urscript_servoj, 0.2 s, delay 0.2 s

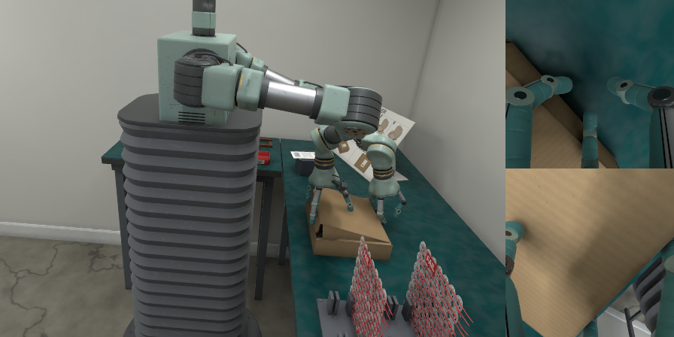R joints 87 8 -123 105 -131 72 86, 421 -9 77, 13 -1 -99, -99 1 -13, 142, tips 0 -84 146, 70 42 147, -70 42 146. L joints 71 5 -98 53 -133 72 36, 640 34 44, 26 0 -96, 96 -1 26, 46, tips 0 31 147, 27 -16 146, -27 -15 147. Torso joints 468. Base. Camera 193 -1054 661, -1 91 -41, 100 4 7
servoj([1.5264, 0.1435, -2.1388, 1.8412, -2.2879, 1.2638, 1.5023]) # right
rq_move(0) # right
set_thumb([0.000, -0.084, 0.146]) # right
set_index([0.070, 0.042, 0.147]) # right
set_middle([-0.070, 0.042, 0.146]) # right
servoj([1.2413, 0.0866, -1.7162, 0.9222, -2.3252, 1.2642, 0.6211]) # left
rq_move(173) # left
set_thumb([0.000, 0.031, 0.147]) # left
set_index([0.027, -0.016, 0.146]) # left
set_middle([-0.027, -0.015, 0.147]) # left
set_torso([0.468])
set_base([0.000, 0.000, 0.0000])

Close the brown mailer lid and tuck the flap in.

servoj([1.5178, 0.1513, -2.1264, 1.7825, -2.1798, 1.2351, 1.4142]) # right
rq_move(15) # right
set_thumb([0.000, -0.076, 0.150]) # right
set_index([0.071, 0.038, 0.147]) # right
set_middle([-0.071, 0.036, 0.147]) # right
servoj([1.2368, 0.0894, -1.7196, 0.9373, -2.3278, 1.2642, 0.6272]) # left
rq_move(162) # left
set_index([0.027, -0.020, 0.147]) # left
set_middle([-0.028, -0.025, 0.147]) # left
set_base([0.000, 0.000, -0.0003])
